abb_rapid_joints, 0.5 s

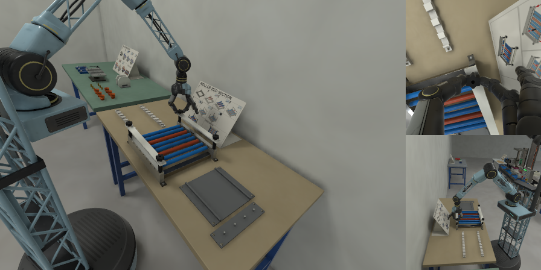R joints -4 46 -29 105 34 38 -3, 681 -203 997, 0 0 -100, 74 -68 0, 24, tips 0 -26 176, 30 99 175, 0 22 177, -30 99 175. Torso joints 651. Base. Camera -225 -817 1519, 76 37 -53, 49 -86 10
MoveAbsJ [-3.8,45.5,-29.2,105.2,34.4,38.3,-3.2], vmax, fine, tool0;
g_MoveTo 24.2;
Set_thumb [0.0,-25.6,175.5];
Set_index [30.3,98.6,174.8];
Set_middle [0.0,21.9,177.3];
Set_ring [-30.3,99.4,174.8];
Set_torso [650.6];
Set_base [0.0,0.0,0.0];

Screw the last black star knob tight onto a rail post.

MoveAbsJ [-5.0,45.9,-30.6,105.0,35.6,38.9,1.7], vmax, fine, tool0;
g_MoveTo 9.6;
Set_thumb [0.0,-1.0,165.6];
Set_index [30.3,94.3,176.3];
Set_middle [0.0,-10.8,161.8];
Set_ring [-30.3,99.1,175.0];
Set_base [0.1,0.0,0.0];
